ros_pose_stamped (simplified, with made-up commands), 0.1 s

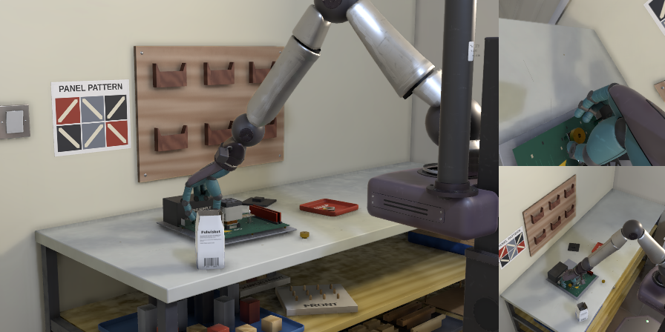R 529 316 58, 4 -6 -100, 80 60 0, 35, tips 15 21 125, 24 71 125, 7 72 125, -10 40 66, -21 39 59. Base. Camera -819 1132 445, 81 -57 -17, -58 -82 0
pose: {position: {x: 0.5286, y: 0.3162, z: 0.0585}, orientation: {x: 0.447, y: 0.894, z: -0.017, w: 0.030}}
gripper: {position: 0.0353}
thumb: {thumb_x: 0.0146, thumb_y: 0.0209, thumb_z: 0.1246}
index: {index_x: 0.0239, index_y: 0.0710, index_z: 0.1251}
middle: {middle_x: 0.0066, middle_y: 0.0716, middle_z: 0.1250}
ring: {ring_x: -0.0100, ring_y: 0.0404, ring_z: 0.0658}
little: {little_x: -0.0212, little_y: 0.0391, little_z: 0.0592}
base: {forward: 0.0000, left: 0.0000, turn_left: 0.000}

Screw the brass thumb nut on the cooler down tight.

pose: {position: {x: 0.5342, y: 0.3329, z: 0.0587}, orientation: {x: 0.447, y: 0.894, z: -0.016, w: 0.031}}
gripper: {position: 0.0339}
thumb: {thumb_x: 0.0151, thumb_y: 0.0217, thumb_z: 0.1245}
index: {index_x: 0.0239, index_y: 0.0707, index_z: 0.1253}
middle: {middle_x: 0.0068, middle_y: 0.0718, middle_z: 0.1251}
ring: {ring_x: -0.0101, ring_y: 0.0404, ring_z: 0.0651}
little: {little_x: -0.0209, little_y: 0.0391, little_z: 0.0591}
base: {forward: -0.0001, left: 0.0001, turn_left: 0.001}
